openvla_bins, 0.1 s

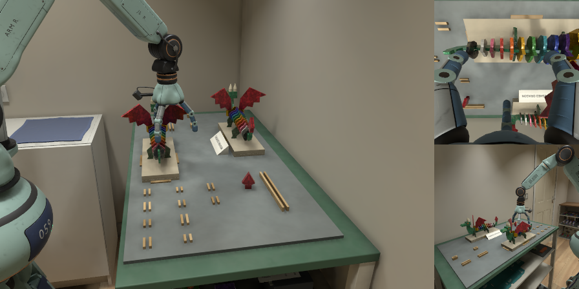R -147 -47 1076, 0 92 40, 33 -38 87, 140, tips 0 -78 146, 67 39 146, -67 39 147. Base. Camera 514, 1 -92 -39

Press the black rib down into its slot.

128 130 128 133 128 129 249 128 128 128 128 128 128 128 128 128 128 128 128
